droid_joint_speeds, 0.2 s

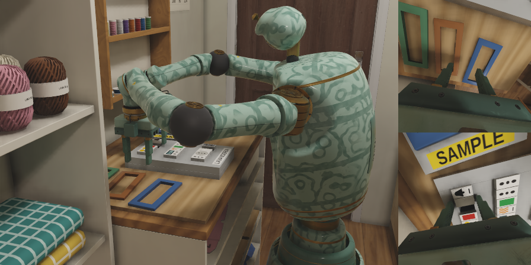R joints 116 -5 -103 61 138 -100 5, 560 63 72, 0 0 -100, -100 0 0, 53. L joints 114 62 -91 107 137 -119 -4, 497 322 107, 0 0 -100, -100 0 0, 53. Torso joints 213. Base. Camera 4 1291 532, 29 -90 -31, -95 -31 0

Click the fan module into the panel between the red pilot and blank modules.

[0.10, 0.12, 0.01, 0.11, 0.13, -0.04, 0.21, 0.52, 0.00, -0.01, 0.00, -0.01, 0.00, 0.00, 0.00, 0.52, 0.000, 0.000, 0.000, 0.00]
